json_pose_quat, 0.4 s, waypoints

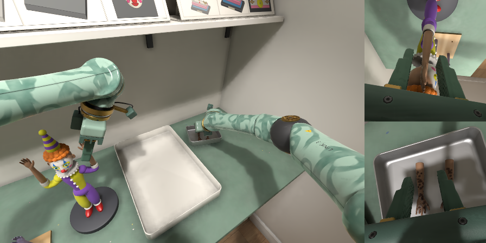R 713 -384 50, 61 -14 -78, -24 -97 -2, 34. L 532 87 276, 1 45 -89, -100 5 1, 34. Base. Camera 161 -34 600, 73 -31 -61, -39 -92 0
{"right": {"position": [0.713, -0.384, 0.050], "rotation": [0.033, 0.937, -0.117, 0.327], "gripper": 0.034}, "left": {"position": [0.532, 0.087, 0.276], "rotation": [0.166, -0.671, 0.703, 0.164], "gripper": 0.034}, "base": [0.000, 0.000, 0.000]}

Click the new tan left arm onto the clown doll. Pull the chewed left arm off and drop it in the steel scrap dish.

{"right": {"position": [0.713, -0.384, 0.051]}, "left": {"position": [0.532, 0.084, 0.276], "rotation": [0.166, -0.671, 0.704, 0.165]}, "base": [0.000, 0.000, -0.001]}
